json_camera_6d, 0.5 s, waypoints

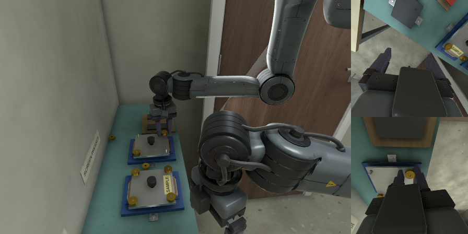R -47 59 790, 1 85 53, 95 -17 26, 33. L 73 211 394, 1 85 53, -47 -46 75, 94. Base. Camera 517, -1 -85 -53
{"right": {"position": [-0.047, 0.059, 0.790], "rotation": [-0.315, -0.496, 0.809, 0.949, -0.172, 0.264], "gripper": 0.033}, "left": {"position": [0.073, 0.211, 0.394], "rotation": [-0.883, 0.253, -0.396, -0.470, -0.463, 0.752], "gripper": 0.094}, "base": [0.000, 0.000, 0.000]}

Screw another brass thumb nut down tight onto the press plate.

{"right": {"position": [-0.047, 0.059, 0.789], "rotation": [-0.988, -0.074, 0.133, 0.151, -0.523, 0.839], "gripper": 0.033}, "left": {"position": [0.073, 0.212, 0.394], "rotation": [-0.883, 0.253, -0.396, -0.470, -0.463, 0.752], "gripper": 0.094}, "base": [0.000, 0.000, 0.000]}
